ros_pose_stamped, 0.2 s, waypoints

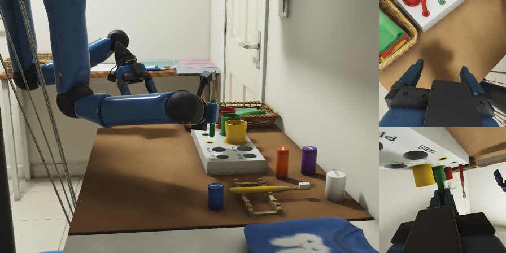R 401 -392 122, 80 51 -32, -54 84 0, 14. L 377 -58 106, 8 -56 -82, -99 -15 0, 94. Base. Camera -384 -1379 447, 56 78 -27, 81 -58 0
right_pose: {position: {x: 0.4013, y: -0.3920, z: 0.1216}, orientation: {x: -0.229, y: 0.778, z: 0.164, w: 0.562}}
right_gripper: {position: 0.0138}
left_pose: {position: {x: 0.3767, y: -0.0583, z: 0.1057}, orientation: {x: 0.725, y: -0.620, z: 0.226, w: 0.196}}
left_gripper: {position: 0.0937}
base: {forward: 0.0000, left: 0.0000, turn_left: 0.000}

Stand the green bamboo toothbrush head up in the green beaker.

right_pose: {position: {x: 0.4166, y: -0.3578, z: 0.1189}, orientation: {x: -0.238, y: 0.764, z: 0.180, w: 0.572}}
right_gripper: {position: 0.0084}
left_pose: {position: {x: 0.3766, y: -0.0583, z: 0.1057}, orientation: {x: 0.725, y: -0.620, z: 0.226, w: 0.197}}
base: {forward: -0.0002, left: 0.0000, turn_left: 0.000}
